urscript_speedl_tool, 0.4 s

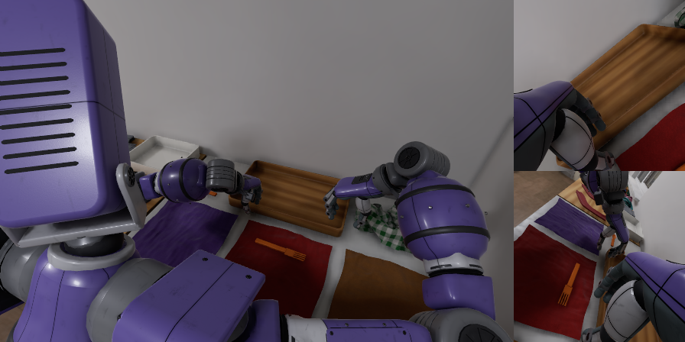R 197 494 443, 0 100 0, -83 0 56, 45, tips 15 17 124, 21 76 126, 4 77 125, -12 77 122. L -34 596 597, 1 100 3, -49 3 -87, 30, tips 15 -24 124, 21 -69 125, 4 -69 125, -13 -70 122. Base. Camera 1468, -2 61 79, 100 3 0

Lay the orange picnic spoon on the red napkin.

speedl(in_tool([0.000, 0.000, 0.000, 0.00, 0.00, 0.00]), a=5) # right
rq_move(135) # right
set_thumb([0.000, 0.000, 0.000]) # right
set_index([0.000, 0.000, 0.000]) # right
set_middle([0.000, 0.000, 0.000]) # right
set_ring([0.000, 0.000, 0.000]) # right
speedl(in_tool([-0.173, -0.076, -0.028, -0.01, 0.00, -0.07]), a=5) # left
rq_move(174) # left
set_thumb([0.000, 0.000, 0.000]) # left
set_index([0.000, 0.000, 0.000]) # left
set_middle([0.000, 0.000, 0.000]) # left
set_ring([0.000, 0.000, 0.000]) # left
set_base([0.000, 0.000, 0.000])
